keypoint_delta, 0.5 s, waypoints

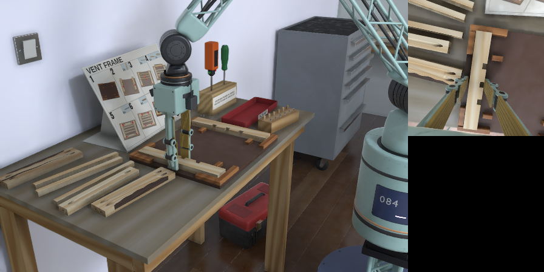R -82 589 1170, 0 100 0, 54 0 84, 51. Camera 627, 0 40 91, 100 1 0

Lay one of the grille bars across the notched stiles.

R470451498518500518481500482
